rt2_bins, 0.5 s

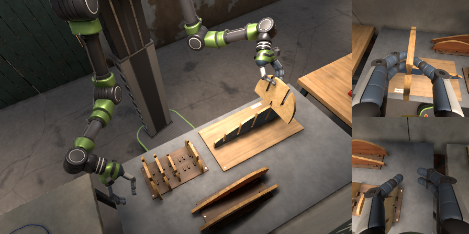R 545 -491 255, 70 -6 -71, -9 -100 0, 29, tips 0 -24 146, 12 22 147, -12 22 147. L 627 301 336, 78 -15 -61, -22 -98 -4, 6, tips 0 11 145, 12 -12 147, -12 -12 147. Base. Camera 857 -405 1044, -47 30 -83, 66 75 -11

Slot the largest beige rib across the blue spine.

0 128 128 128 128 128 128 195 128 128 128 128 128 128 128 128 128 128 128 95 128 128 128 255 128 128 128 128 128 128 128 128 128 128 128 128
